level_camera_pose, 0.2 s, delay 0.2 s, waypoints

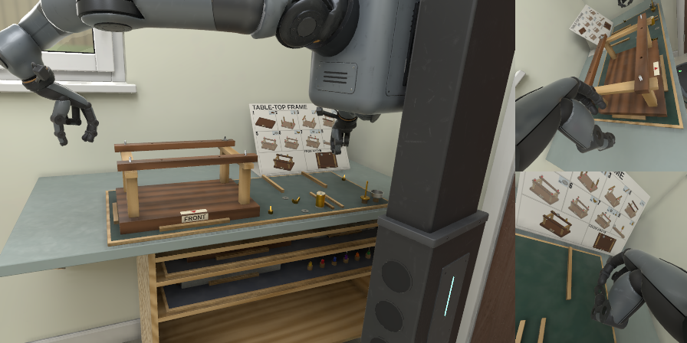R 280 292 1199, 0 100 0, 15 0 99, 7, tips 18 29 108, 25 61 109, 6 44 66, -13 41 58. L -425 194 849, 0 100 -1, -53 -1 -85, 45, tips 16 -16 124, 26 -77 125, 6 -77 124, -13 -41 66. Base. Camera 432, 1 29 96, 100 -4 0
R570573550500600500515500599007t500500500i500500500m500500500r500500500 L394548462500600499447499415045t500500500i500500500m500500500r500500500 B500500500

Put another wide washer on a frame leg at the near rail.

R561568547500600500518500598000t501504499i500497498 L394548462500600498447499415045t500501500m500500501r500500499
